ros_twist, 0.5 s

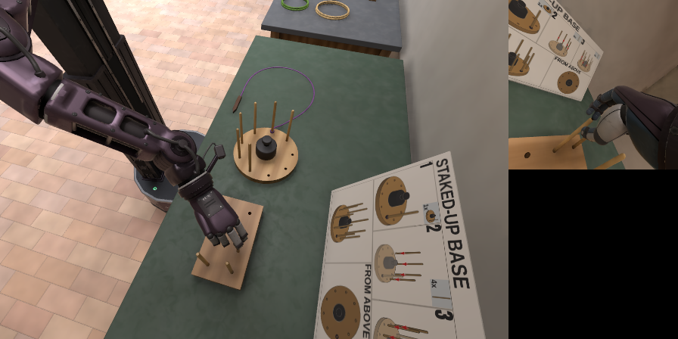R 479 -578 155, 24 -24 -94, 66 -67 34, 20, tips 13 23 104, 20 56 105, 5 55 105, -9 34 56, -18 33 50. Base. Camera 529 -703 628, -5 51 -86, 99 11 1

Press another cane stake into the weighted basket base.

twist: {linear: {x: 0.000, y: 0.000, z: -0.016}, angular: {x: 0.00, y: 0.00, z: 0.00}}
gripper: {position: 0.015}
thumb: {thumb_x: 0.000, thumb_y: 0.008, thumb_z: 0.000}
index: {index_x: 0.001, index_y: -0.009, index_z: 0.000}
middle: {middle_x: 0.000, middle_y: -0.008, middle_z: 0.000}
ring: {ring_x: 0.000, ring_y: 0.000, ring_z: 0.000}
little: {little_x: 0.000, little_y: 0.000, little_z: 0.000}
cmd_vel: {linear: {x: 0.000, y: 0.000}, angular: {z: 0.000}}
